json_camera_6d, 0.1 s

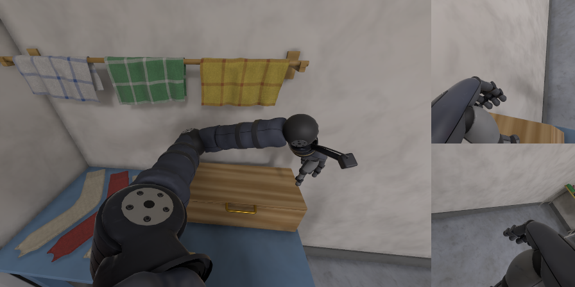R 518 343 155, 0 82 57, 85 -30 43, 96, tips 15 -12 123, 21 106 124, 4 106 125, -13 107 122, -28 104 102. L 285 106 513, 0 82 57, -85 30 -43, 59, tips 15 -10 125, 21 -84 126, 4 -84 125, -12 -85 122, -27 -87 110. Base. Head 58 35. Camera 603, 0 -82 -57
{"right": {"position": [0.518, 0.343, 0.155], "rotation": [-0.529, -0.487, 0.695, 0.848, -0.303, 0.434], "gripper": 0.096, "thumb": [0.015, -0.012, 0.123], "index": [0.021, 0.106, 0.124], "middle": [0.004, 0.106, 0.125], "ring": [-0.013, 0.107, 0.122], "little": [-0.028, 0.104, 0.102]}, "left": {"position": [0.285, 0.106, 0.513], "rotation": [0.529, 0.485, -0.696, -0.848, 0.303, -0.434], "gripper": 0.059, "thumb": [0.015, -0.010, 0.125], "index": [0.021, -0.084, 0.126], "middle": [0.004, -0.084, 0.125], "ring": [-0.012, -0.085, 0.122], "little": [-0.027, -0.087, 0.110]}, "base": [0.000, 0.000, 0.000], "head": [1.013, 0.610]}

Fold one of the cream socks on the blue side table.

{"right": {"position": [0.518, 0.342, 0.156], "rotation": [-0.529, -0.486, 0.695, 0.848, -0.303, 0.434], "gripper": 0.096, "thumb": [0.015, -0.012, 0.123], "index": [0.021, 0.106, 0.124], "middle": [0.004, 0.106, 0.125], "ring": [-0.013, 0.107, 0.122], "little": [-0.028, 0.104, 0.102]}, "left": {"position": [0.285, 0.106, 0.513], "rotation": [0.529, 0.485, -0.696, -0.848, 0.303, -0.434], "gripper": 0.060, "thumb": [0.015, -0.009, 0.125], "index": [0.021, -0.084, 0.126], "middle": [0.004, -0.083, 0.125], "ring": [-0.012, -0.085, 0.122], "little": [-0.027, -0.087, 0.110]}, "base": [0.000, 0.000, 0.120], "head": [1.015, 0.609]}
